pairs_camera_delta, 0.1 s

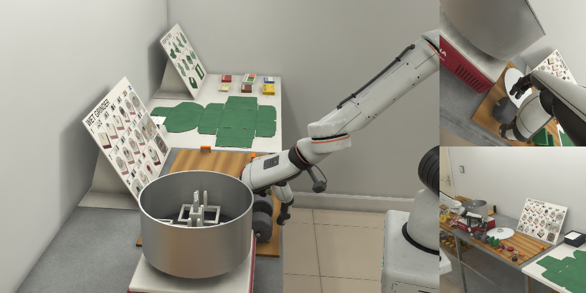R 100 175 1285, -3 78 62, -99 -11 9, 85, tips 21 13 176, 34 119 177, 9 119 178, -14 57 94, -31 56 85. Base. Camera 1541, 1 -91 -41

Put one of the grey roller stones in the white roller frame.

position x=+0 y=+13 z=+6 rotation rx=+0.0 ry=+0.4 rz=+0.2 grip=+1 thumb thumb_x=+0 thumb_y=+0 thumb_z=+0 index index_x=+0 index_y=+0 index_z=+0 middle middle_x=+0 middle_y=+0 middle_z=+0 ring ring_x=+0 ring_y=+0 ring_z=-1 little little_x=+0 little_y=+0 little_z=+0 | base forward=+0 left=+0 turn_left=+0.0
